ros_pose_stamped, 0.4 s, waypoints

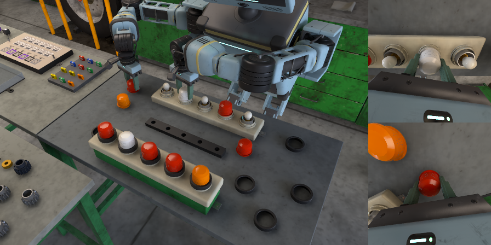R 379 -399 29, 0 0 -100, -17 -99 0, 48. L 341 -138 68, 0 0 -100, -15 -99 0, 48. Base. Camera 1087 436 816, -56 -44 -70, -58 81 -4
right_pose: {position: {x: 0.3788, y: -0.3989, z: 0.0290}, orientation: {x: -0.996, y: 0.085, z: -0.001, w: 0.002}}
right_gripper: {position: 0.0480}
left_pose: {position: {x: 0.3412, y: -0.1381, z: 0.0678}, orientation: {x: 0.997, y: -0.074, z: 0.000, w: 0.001}}
left_gripper: {position: 0.0480}
base: {forward: 0.0000, left: 0.0000, turn_left: 0.000}

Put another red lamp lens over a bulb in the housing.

right_pose: {position: {x: 0.3717, y: -0.3600, z: 0.1028}, orientation: {x: -0.996, y: 0.085, z: -0.001, w: 0.002}}
right_gripper: {position: 0.0444}
left_pose: {position: {x: 0.3457, y: -0.1206, z: 0.1389}, orientation: {x: 0.997, y: -0.074, z: 0.004, w: -0.001}}
left_gripper: {position: 0.0600}
